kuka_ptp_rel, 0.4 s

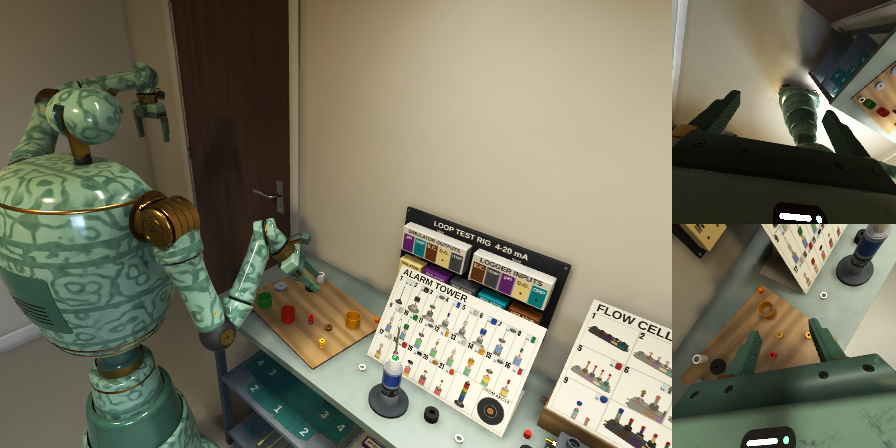R joints 0 16 17 136 38 -141 -83, 332 -472 231, 28 -61 -74, -91 -42 1, 64. L joints 130 37 -111 71 160 -126 76, 518 287 507, 0 0 -100, 0 -100 0, 110. Torso joints 420. Base. Camera -561 -900 943, 82 34 -46, 40 -91 4

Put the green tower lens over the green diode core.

R: PTP_REL {A1 -0.64, A2 -4.37, A3 -17.83, A4 -4.20, A5 -13.68, A6 3.03, A7 8.44}
